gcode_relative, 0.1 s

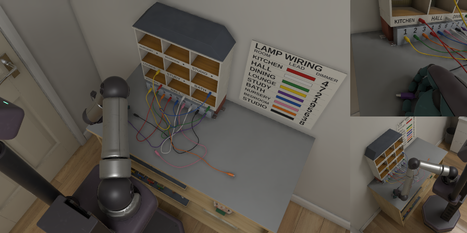R 476 376 -3, 36 35 -86, 70 -72 0, 9, tips 17 30 106, 18 64 108, 7 43 74, -10 40 66, -21 39 59. Base. Camera -88 -370 1327, 43 30 -85, 51 -86 -5

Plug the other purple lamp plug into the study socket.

G91 G1 X0.4 Y0.4 Z-0.1 A0.0 B0.0 C0.0 S9.5
